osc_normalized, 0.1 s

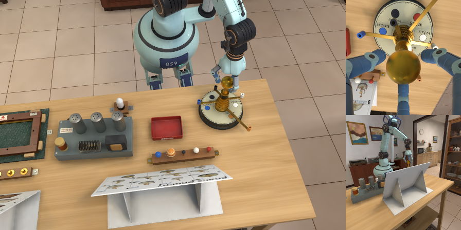R 390 119 212, 0 0 -100, 48 88 0, 57, tips 0 -36 146, 32 18 146, -32 18 146. Base. Camera 1021 -271 1128, -51 14 -85, 26 96 0

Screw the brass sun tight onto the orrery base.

[0.002, -0.002, 0.000, 0.001, 0.000, 0.311, 0.20, 0.000, 0.000, 0.000, 0.000, 0.000, 0.000, 0.000, 0.000, 0.000, 0.000, 0.000, 0.000]
